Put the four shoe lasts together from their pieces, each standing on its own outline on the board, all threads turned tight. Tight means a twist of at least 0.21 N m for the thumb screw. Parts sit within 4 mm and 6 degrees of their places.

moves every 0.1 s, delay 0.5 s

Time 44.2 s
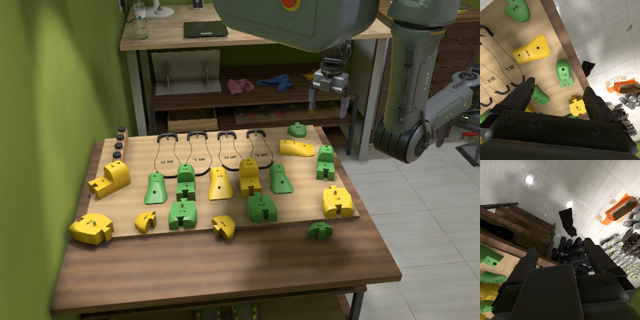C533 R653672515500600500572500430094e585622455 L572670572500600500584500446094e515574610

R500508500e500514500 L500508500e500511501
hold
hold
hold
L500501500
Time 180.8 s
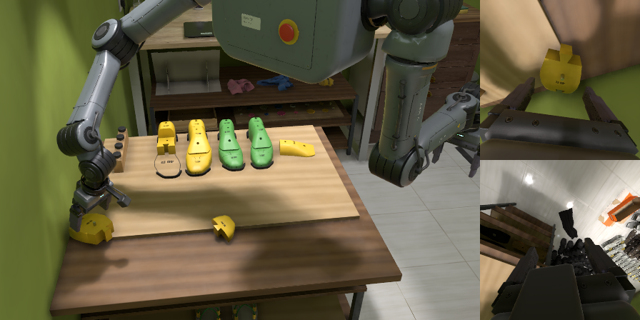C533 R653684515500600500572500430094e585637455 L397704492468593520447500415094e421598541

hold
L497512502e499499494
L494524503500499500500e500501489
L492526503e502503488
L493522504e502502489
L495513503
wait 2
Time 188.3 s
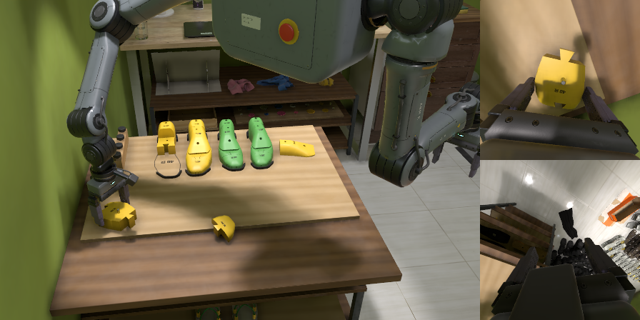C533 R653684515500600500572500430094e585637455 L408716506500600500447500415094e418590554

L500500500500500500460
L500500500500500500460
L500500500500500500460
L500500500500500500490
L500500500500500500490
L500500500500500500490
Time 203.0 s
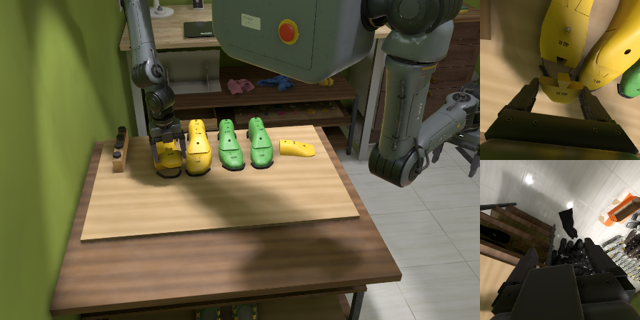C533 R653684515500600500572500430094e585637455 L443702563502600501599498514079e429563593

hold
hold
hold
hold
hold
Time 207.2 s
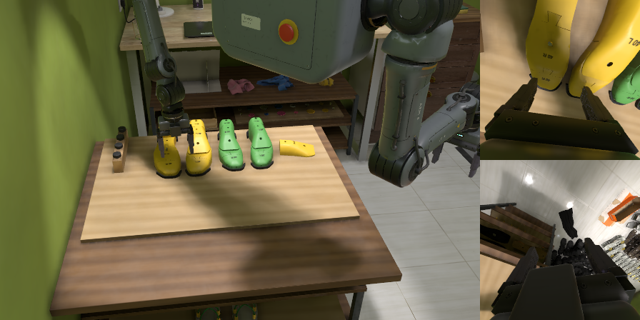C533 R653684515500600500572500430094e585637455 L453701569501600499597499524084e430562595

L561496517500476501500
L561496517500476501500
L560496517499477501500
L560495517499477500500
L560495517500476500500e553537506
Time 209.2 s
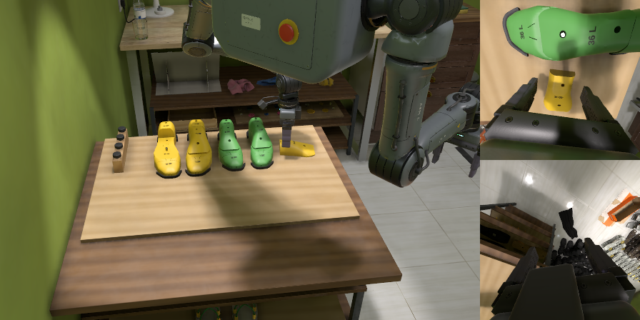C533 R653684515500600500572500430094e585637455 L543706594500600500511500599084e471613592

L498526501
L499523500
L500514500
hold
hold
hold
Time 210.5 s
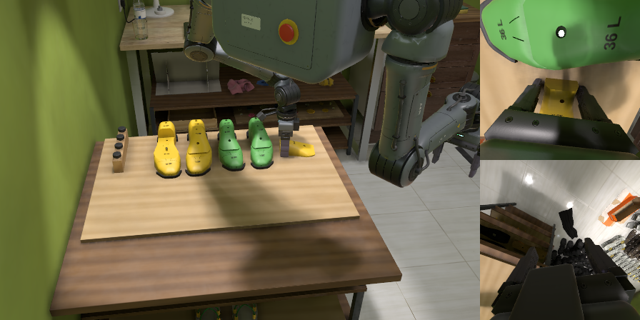C533 R653684515500600500572500430094e585637455 L542717594500600500511500599070e473616590

L500500500500500500460
L500500500500500500490
L500500500500500500490
L500500500500500500490
hold
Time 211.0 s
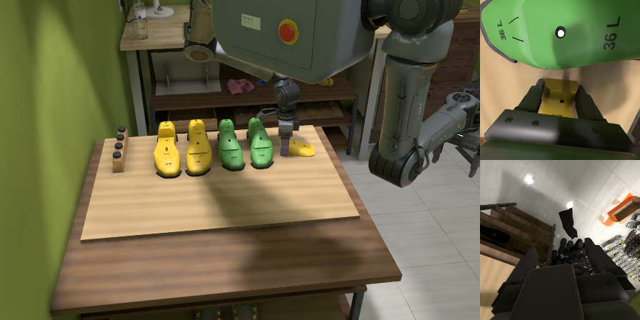C533 R653684515500600500572500430094e585637455 L542717594500600500512500599058e473616590

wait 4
L499488500
L497475500500501500500
L490462502500504500500
L481454502500508500500
L466458502500513500500
L453468503500518500500
L444481503499521501500
L441492504499523501500
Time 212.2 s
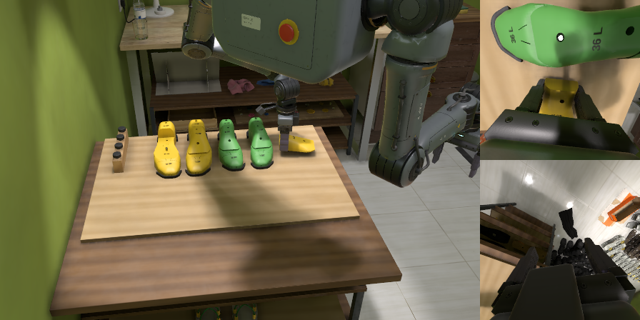C533 R653684515500600500572500430094e585637455 L540707594501600500515500599057e469612592

L441498504500523500500
L440500503500523499500
L440501503500524499500
L440500504500524500500
L440500504500524500500
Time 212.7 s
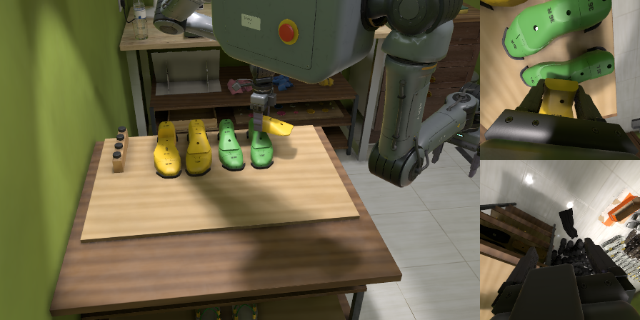C533 R653684515500600500572500430094e585637455 L518693596500600500543500590057e452597597

L440500505500523500500
L440501505500523500500
L440501504500524500500
L440500503500524500500
L442502503500523500500
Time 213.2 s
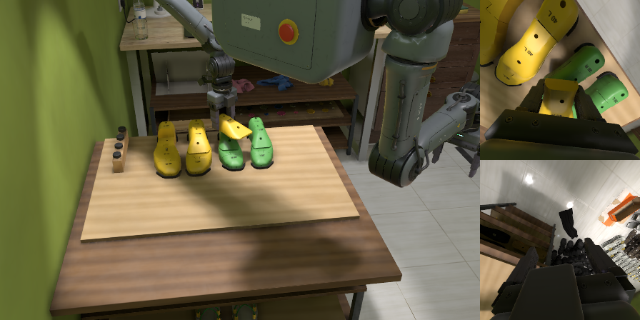C533 R653684515500600500572500430094e585637455 L485693598500600500578500562057e435569598

L449511504500520500500
L458520503500516500500
L476523500500510500500
L491521499
L499513500
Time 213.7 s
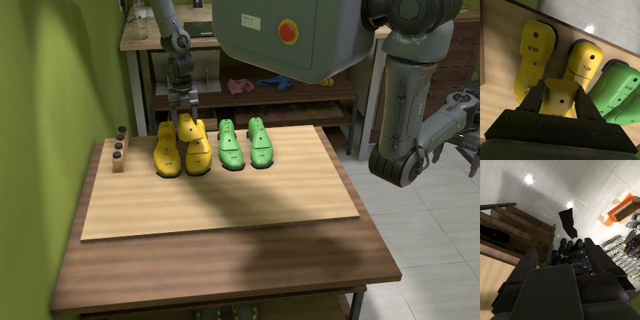C533 R653684515500600500572500430094e585637455 L448694601500600500599500517057e434550599

L500506502501500501500
L500501501
hold
hold
hold
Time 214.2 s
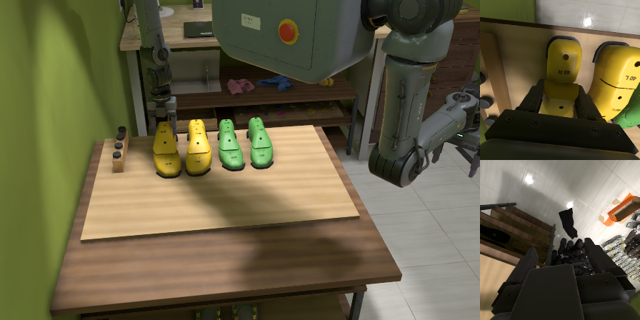C533 R653684515500600500572500430094e585637455 L436703602500600499600500501058e432557597

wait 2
L500493501
L500487501
L500490501498499499500
L500497500496499499500
L500502498495499499500
L500505497493498499500
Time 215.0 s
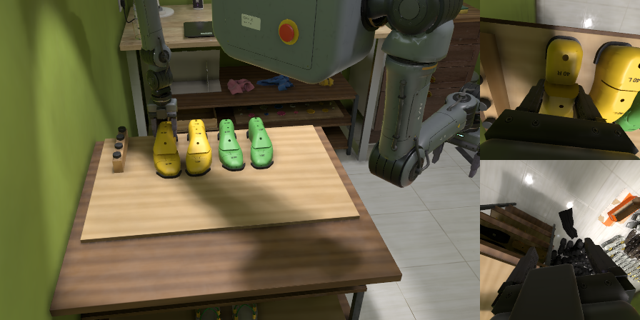C533 R653684515500600500572500430094e585637455 L436704602499600500600501501057e432559597

L500508497492498499500
L500511497493498500500
L500512496494498500500
L500508498495498500500
hold
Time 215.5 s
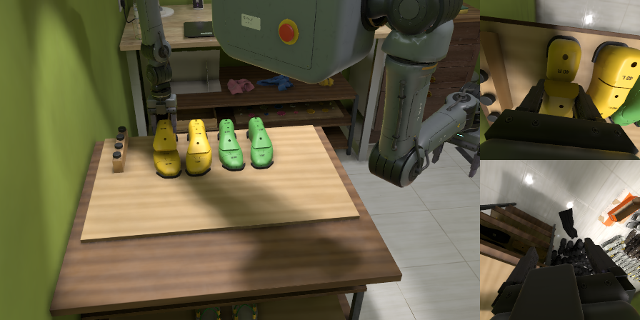C533 R653684515500600500572500430094e585637455 L436701602501600494600500503057e433556598

L500501501
L500501500500500500500
hold
hold
hold
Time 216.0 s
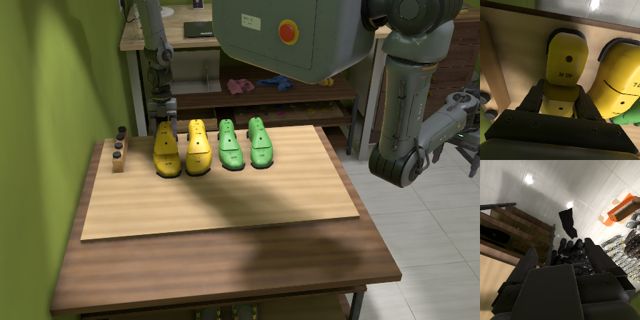C533 R653684515500600500572500430094e585637455 L436705601501598483600500506057e432562596

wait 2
L500488502
L499477501
L493478491499500500500
L488487476498500499500
L484500460497501499500
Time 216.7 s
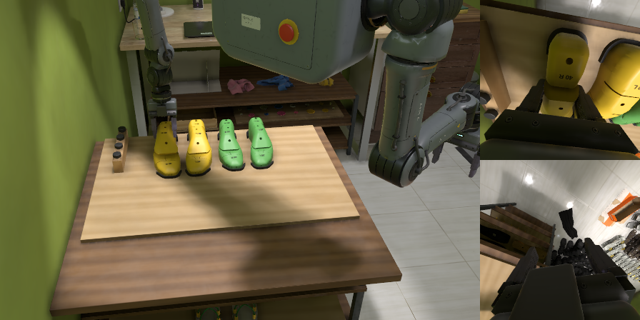C533 R653684515500600500572500430094e585637455 L436705601501598482600500506057e432562596

L481511451496501500500
L479516445495500500500
L478517443496500500500
L478517442496501500500
L478517443496501499500
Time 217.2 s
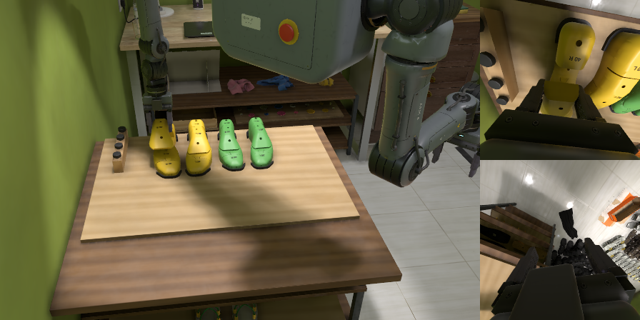C533 R653684515500600500572500430094e585637455 L431698592502598480600499506057e433553598

L481518450496501499500
L485519460497501500500
L493520475
L498518488
L500511497
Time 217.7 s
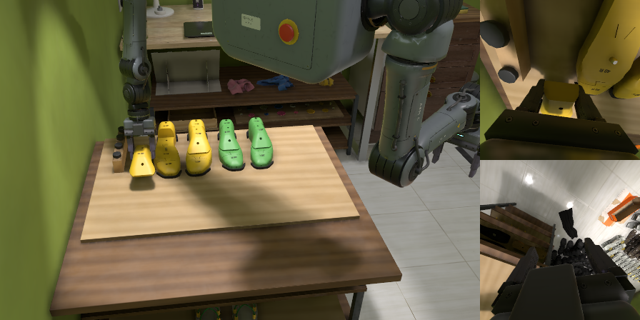C533 R653684515500600500572500430094e585637455 L420706564502596473600500505057e430563594

hold
hold
hold
hold
hold
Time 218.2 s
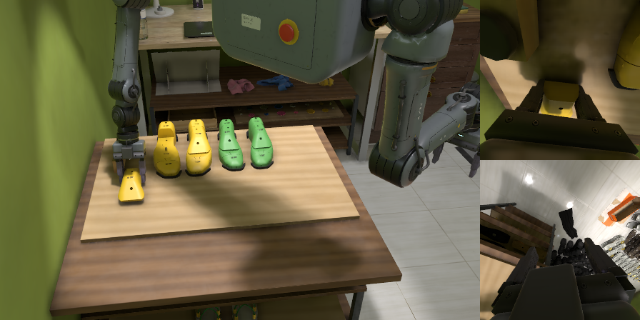C533 R653684515500600500572500430094e585637455 L415716548502595470600499504057e426576585

hold
L501500499
L502500499
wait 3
L500500500500500500513
hold
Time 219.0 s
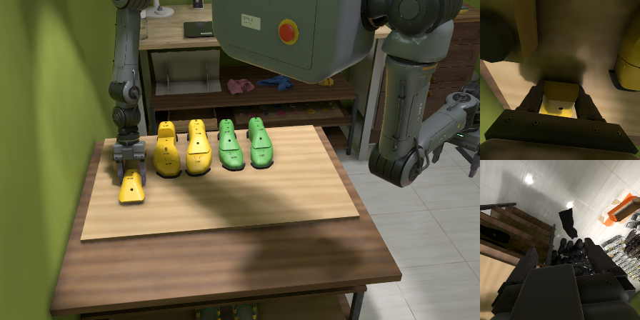C533 R653684515500600500572500430094e585637455 L415717548502595470600499504057e426577585

hold
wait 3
L500494502
L499483505501500500500
L498476506506500501500
L499474503513501501500
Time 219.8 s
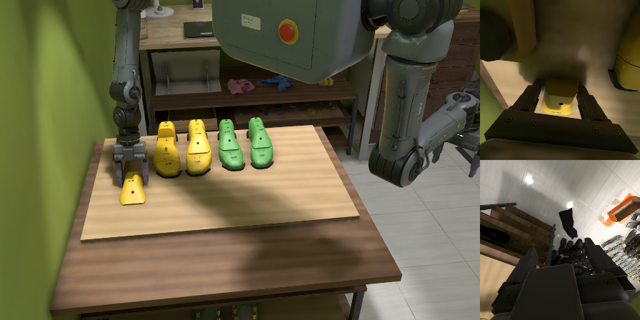C533 R653684515500600500572500430094e585637455 L416717548502595470600499504070e426577585

L501480499517501501500
L501489497517501501500
L500497497513501500500
L500503498508500500500
L499504499
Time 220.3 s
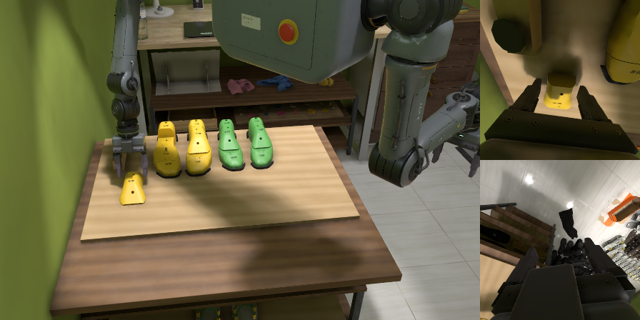C533 R653684515500600500572500430094e585637455 L415709550501597477600500504070e426571588

L500503500
hold
L501500500
hold
hold
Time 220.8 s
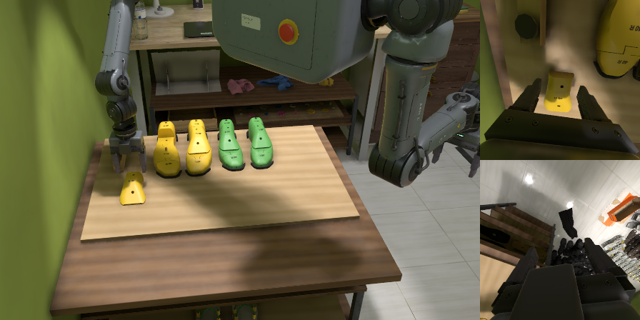C533 R653684515500600500572500430094e585637455 L415706549500600500600500502070e424570585

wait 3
L500512499
L501524498
L502527498500499500500
L500522499
L499513501
hold
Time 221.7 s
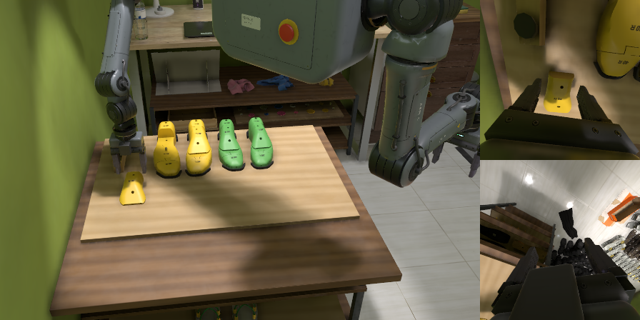C533 R653684515500600500572500430094e585637455 L415706549500600500600500502070e424570585

L500500500
hold
hold
hold
L500500500500500500460
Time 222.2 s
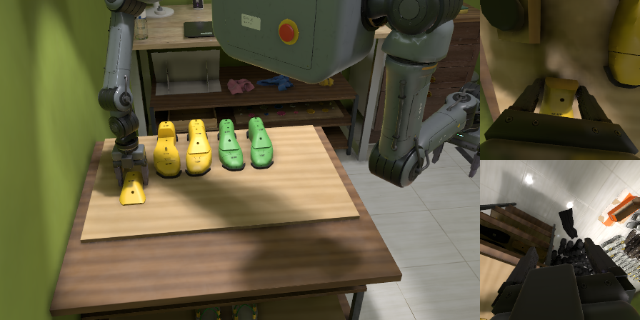C533 R653684515500600500572500430094e585637455 L416717548500600500600500503070e423579579

L500500500500500500460
L500500500500500500460
hold
L500500500500500500460
L500500500500500500490
L500500500500500500490
L500500500500500500490
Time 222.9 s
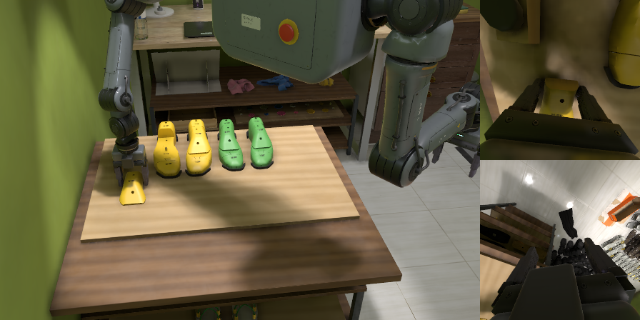C533 R653684515500600500572500430094e585637455 L416717548500600500600500503070e423579579

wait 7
L500490502
L502479506
L506472518
L512472531
L517480543
L519490550499499499500
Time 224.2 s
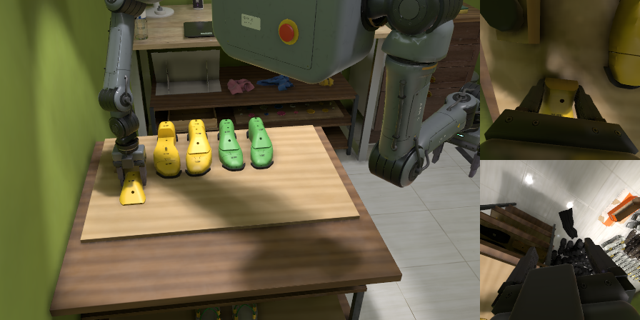C533 R653684514500600500572500430094e585637455 L416716548500600500600500503057e423578580

L520494552
L520494552
L520495553
L519495551499499500500
L516495544
